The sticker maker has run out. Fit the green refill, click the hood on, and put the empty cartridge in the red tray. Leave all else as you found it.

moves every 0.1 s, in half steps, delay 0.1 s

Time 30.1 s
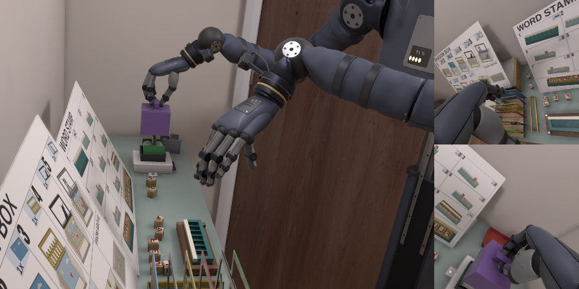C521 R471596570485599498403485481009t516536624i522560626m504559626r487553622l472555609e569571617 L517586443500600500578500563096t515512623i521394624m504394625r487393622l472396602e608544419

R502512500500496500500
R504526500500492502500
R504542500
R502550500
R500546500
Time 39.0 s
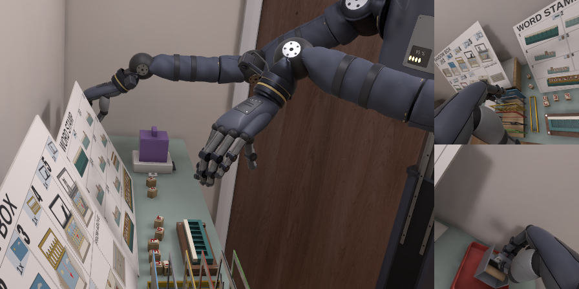C521 R425619570485599500401485492003t515537624i521555626m504556625r487549621l472552610e535567585 L517586443500600500578500563096t515512623i521394624m504394625r487393622l472396602e608544419

R498528506500514500500
R500536504500506500500
R500538502
R500534500
R500520500
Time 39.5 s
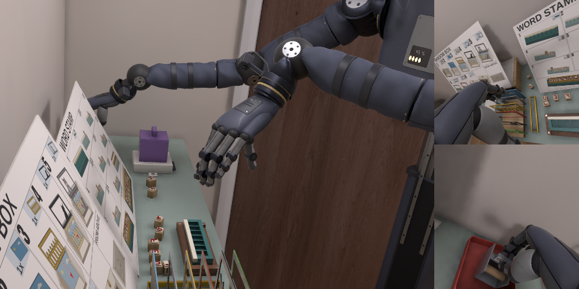C521 R425628571486599501401486501003t515537624i521555626m504556625r487549621l472552610e534568580 L517586443500600500578500563096t515512623i521394624m504394625r487393622l472396602e608544419

hold
hold
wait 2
Rt501511496i500492497m500496498
R500498498t500504499i500497499m500499499
Rt500499500i500501500m500501500r500501500l500501500
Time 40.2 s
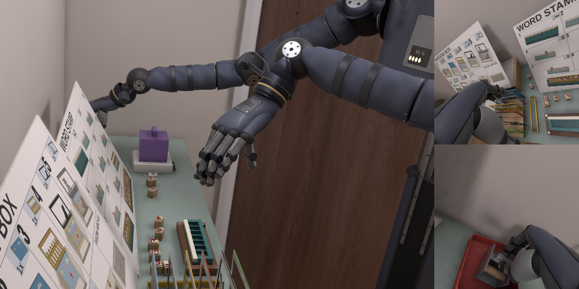C521 R425629571486599501401486501003t515537624i521555626m504556625r487549621l472552610e533568579 L517586443500600500578500563096t515512623i521394624m504394625r487393622l472396602e608544419

Rt500498500i499502500m500502500r500503500l500503500
Rt500497500i500503500m500503500r500504500l500504500
R500494500t500496500i500504500m500504500r500505500l500505500
R500472500t500489500i500512500m500511500r500516501l500516500
R502448502t500486500i500516500m500514500r500520500l499519500
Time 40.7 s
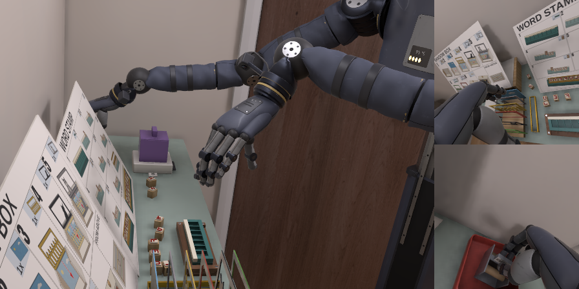C521 R425629571486599501401486501011t515533624i521559626m504560625r487553621l472556609e533568579 L517586443500600500578500563096t515512623i521394624m504394625r487393622l472396602e608544419

R512426503l500515500
R524414505m500506500r500509500l501508499
R541416508
R553430509
R547450509l500501500
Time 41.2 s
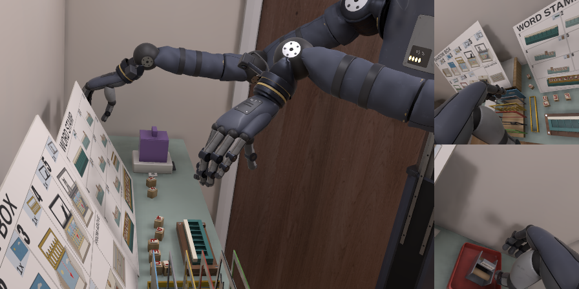C521 R429610572486599501401486501040t515520624i521575626m504574625r487574622l472576609e538568591 L517586443500600500578500563096t515512623i521394624m504394625r487393622l472396602e608544419

R534466506
R518484503
Ri500499500
R500500500
hold
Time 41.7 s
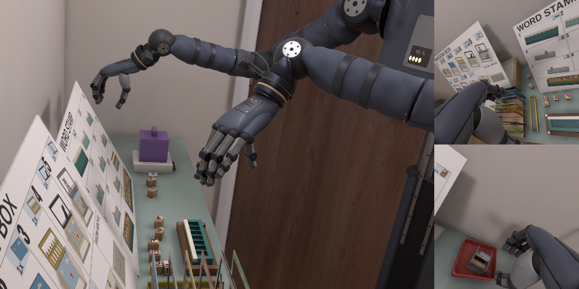C521 R437602573486599501401486501040t515519624i521575626m504574625r487575622l472577609e544568598 L517586443500600500578500563096t515512623i521394624m504394625r487393622l472396602e608544419

hold
hold
hold
hold
hold
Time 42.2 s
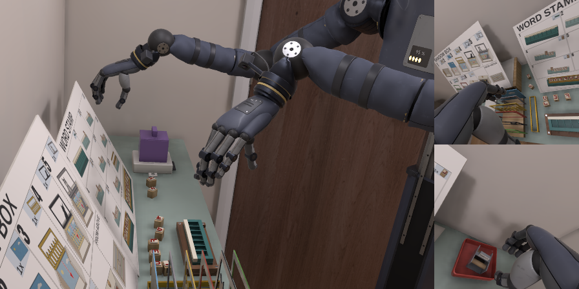C521 R437602573486599501401486501040t515519624i521574626m504574625r487575622l472577609e544568598 L517586443500600500578500563096t515512623i521394624m504394625r487393622l472396602e608544419

hold
hold
hold
hold
hold
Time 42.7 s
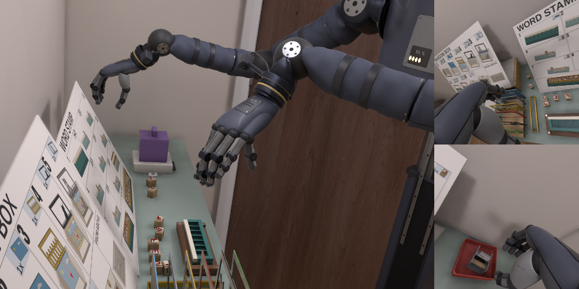C521 R437602573486599501401486501040t515519624i521574626m504574625r487575622l472577609e543568598 L517586443500600500578500563096t515512623i521394624m504394625r487393622l472396602e608544419

done
